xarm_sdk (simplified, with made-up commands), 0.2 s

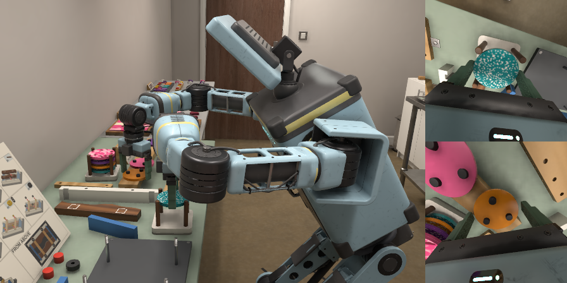R 582 -239 41, -1 -1 -100, -78 62 0, 104. L 451 57 90, 0 0 -100, 8 100 0, 91. Base. Camera 448 1102 604, -10 -94 -32, -100 10 2
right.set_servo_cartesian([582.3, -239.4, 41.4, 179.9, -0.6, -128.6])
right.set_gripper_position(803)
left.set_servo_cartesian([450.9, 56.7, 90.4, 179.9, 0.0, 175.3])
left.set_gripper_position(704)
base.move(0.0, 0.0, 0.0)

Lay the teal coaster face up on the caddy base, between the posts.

right.set_servo_cartesian([582.3, -239.5, 42.0, 180.0, -0.6, -128.6])
left.set_servo_cartesian([450.9, 56.7, 69.2, 180.0, 0.0, 175.3])
left.set_gripper_position(628)
base.move(-0.2, -0.1, 0.0)
